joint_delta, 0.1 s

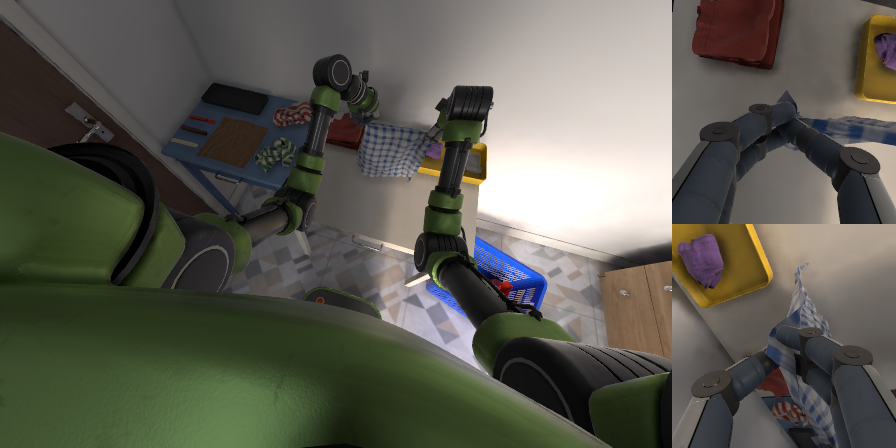R joints -11 32 98 -11 -79 -155, 708 -106 1055, 21 15 -97, -96 24 -17, 0, tips 0 -2 144, 12 3 146, -12 3 147. L joints -3 32 96 41 -95 105, 706 118 1054, 42 -4 -91, 8 -99 7, 0, tips 0 4 144, 12 0 146, -12 -3 146. Torso joints 629. Base. Camera 91 18 1610, 37 12 -92, 31 -95 0

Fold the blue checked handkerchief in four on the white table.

R499487496498517503501t500529480i500476485m500475485 L500485499499512489501t500472481i500524485m500524486
